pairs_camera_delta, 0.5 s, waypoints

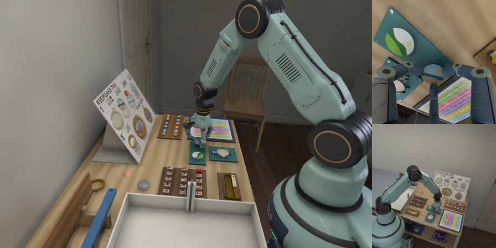R 59 79 1056, -7 85 52, -17 -53 83, 40, tips 0 -30 132, 23 13 133, -23 13 133. Base. Camera 601, 6 -87 -48

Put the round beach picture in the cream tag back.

position x=+74 y=+8 z=-33 rotation rx=+7.3 ry=+13.9 rz=+12.2 grip=-15 thumb thumb_x=+0 thumb_y=+2 thumb_z=-1 index index_x=-4 index_y=-2 index_z=-2 middle middle_x=+4 middle_y=-2 middle_z=-2 | base forward=+0 left=+0 turn_left=+0.0
